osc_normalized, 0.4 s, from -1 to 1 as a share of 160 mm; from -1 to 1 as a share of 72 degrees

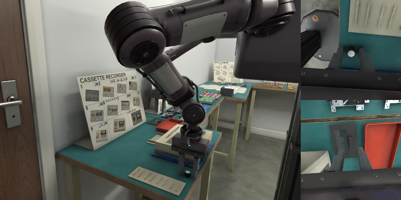R 529 -230 855, 0 0 -100, -100 -3 0, 29. L 224 177 797, 0 0 -100, 100 0 0, 34. Base. Camera 63 758 1183, 46 -86 -24, -88 -48 3

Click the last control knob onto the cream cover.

[0.000, 0.000, 0.000, 0.000, 0.000, 0.000, 0.48, 0.003, 0.000, 0.001, 0.001, 0.001, 0.000, 1.00, 0.000, 0.000, 0.000]
